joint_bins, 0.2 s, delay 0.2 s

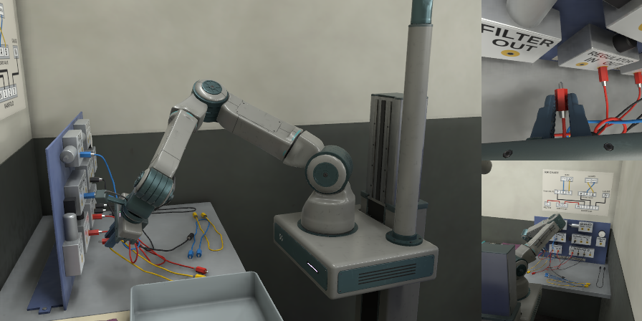R joints 38 60 67 110 72 -82 -112, 635 -54 111, 44 -55 -71, -6 -81 59, 14. Torso joints 520. Base. Camera 648 1034 555, -30 -92 -23, -95 31 -1

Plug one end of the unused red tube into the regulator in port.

136 128 126 130 123 134 126 1 128 128 128 128
